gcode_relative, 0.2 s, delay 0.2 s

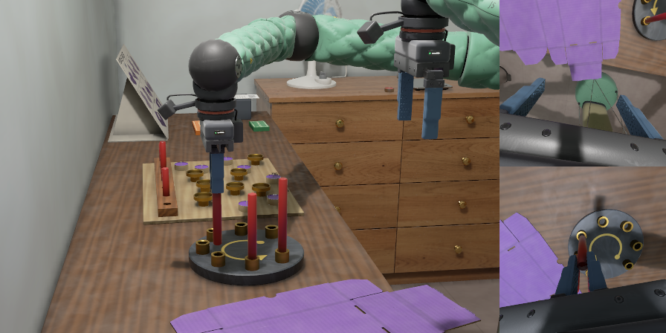R 809 114 176, 0 0 -100, 7 -100 0, 14. L 518 294 324, 0 0 -100, 0 -100 0, 110. Base. Camera 842 1271 548, -8 -96 -28, -100 8 0

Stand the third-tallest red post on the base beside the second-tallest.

T1 G91 G1 X0.0 Y-0.4 Z0.0 A0.0 B0.0 C0.0 S6.6
T2 G91 G1 X0.0 Y-0.5 Z0.1
